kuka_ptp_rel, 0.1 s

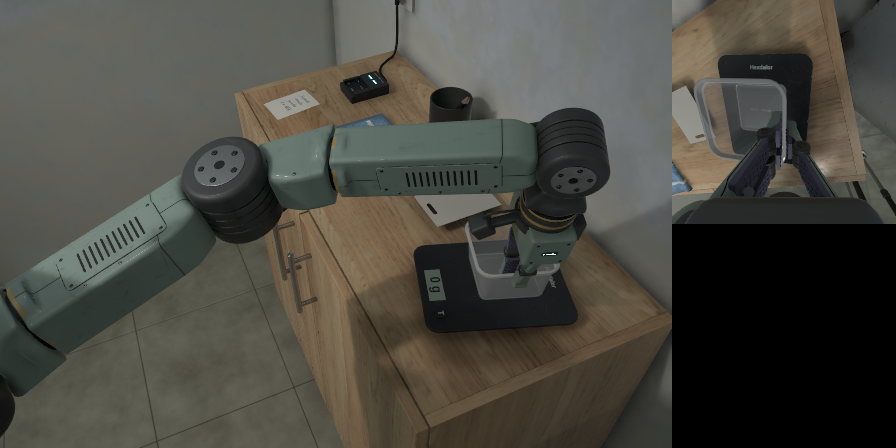R joints 27 103 90 50 90 100 169, 673 -511 99, 17 8 -98, -89 -41 -19, 3. Torso joints 584. Camera 120 -513 714, 64 31 -70, 39 -92 -6

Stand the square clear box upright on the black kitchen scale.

PTP_REL {A1 -0.33, A2 -0.21, A3 0.06, A4 0.69, A5 0.04, A6 -0.24, A7 -0.37}
GRIP(0.3)
